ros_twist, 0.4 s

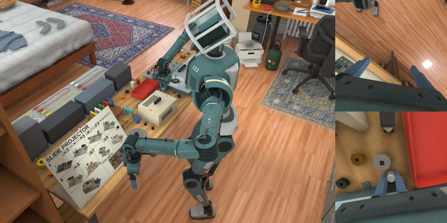R 302 -355 15, 0 1 -100, 87 -50 0, 21. L 390 467 150, 0 0 -100, 1 100 0, 110. Base. Camera 218 1213 1201, 3 -75 -67, -100 -3 -1

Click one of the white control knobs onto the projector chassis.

right_twist: {linear: {x: 0.001, y: -0.002, z: 0.121}, angular: {x: 0.00, y: 0.00, z: 0.00}}
right_gripper: {position: 0.000}
left_twist: {linear: {x: 0.000, y: 0.000, z: 0.000}, angular: {x: 0.00, y: 0.00, z: 0.00}}
left_gripper: {position: 0.110}
cmd_vel: {linear: {x: 0.000, y: 0.000}, angular: {z: 0.000}}
